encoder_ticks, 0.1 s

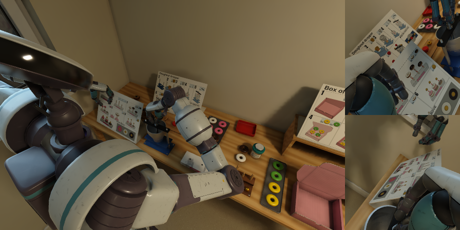R joints 56 23 -54 119 74 -82 -23, 448 124 1045, -1 5 -100, -18 98 5, 11, tips 22 41 153, 30 69 154, 5 76 154. L joints 54 121 -67 140 93 -25 -3, 342 448 1099, -1 0 -100, -91 42 1, 28, tips 21 -34 153, 30 -82 155, 5 -82 155. Torso joints 553. Base. Camera -7 -418 1775, 53 47 -70, 63 -78 -4
2684,2308,1431,3402,2889,1113,1787,11,22,41,153,30,69,154,5,76,154,2663,3424,1286,3641,3100,1767,2016,28,21,-34,153,30,-82,155,5,-82,155,553,0,0,2048

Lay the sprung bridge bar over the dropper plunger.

2726,2287,1445,3389,2928,1085,1795,36,22,28,153,30,87,154,6,88,154,2663,3422,1286,3639,3102,1767,2014,28,21,-34,153,30,-82,155,6,-82,154,554,0,0,2048
